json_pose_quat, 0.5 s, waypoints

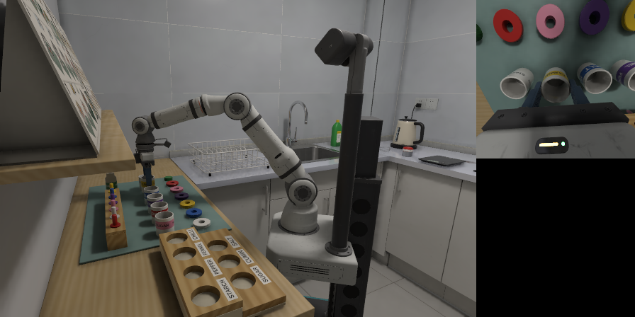R 667 88 77, 0 0 -100, -62 79 0, 53. Base. Camera 84 1053 435, 20 -95 -24, -98 -21 0
{"arm": {"position": [0.667, 0.088, 0.077], "rotation": [0.002, -0.326, 0.945, 0.000], "gripper": 0.053}, "base": [0.000, 0.000, 0.000]}

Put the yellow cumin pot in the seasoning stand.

{"arm": {"position": [0.615, 0.134, 0.171], "rotation": [0.002, -0.326, 0.945, -0.001], "gripper": 0.043}}
